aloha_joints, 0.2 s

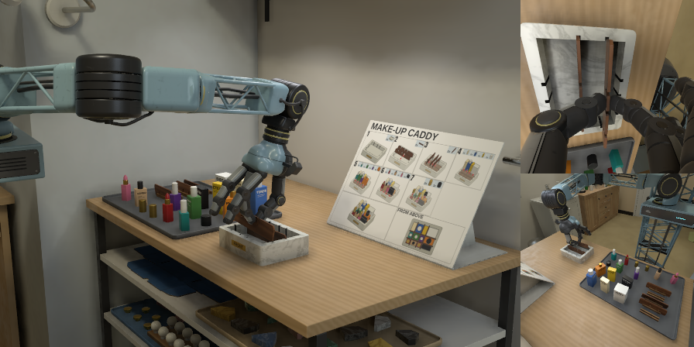R joints 76 84 83 97 -77 95 -165, 594 -341 91, -26 5 -96, -96 -10 26, 0, tips 0 -12 175, 30 94 176, 0 10 177, -30 94 176. Torso joints 532. Camera -156 -1680 544, 48 85 -22, 87 -50 -1
[1.326, 1.466, 1.441, 1.688, -1.339, 1.661, -2.888, 0.00, 0.000, -0.012, 0.175, 0.030, 0.094, 0.176, 0.000, 0.010, 0.177, -0.030, 0.094, 0.176, 0.532]

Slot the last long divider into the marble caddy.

[1.320, 1.467, 1.438, 1.683, -1.344, 1.663, -2.910, 0.00, 0.000, -0.001, 0.171, 0.030, 0.094, 0.176, 0.000, -0.008, 0.169, -0.030, 0.094, 0.176, 0.532]
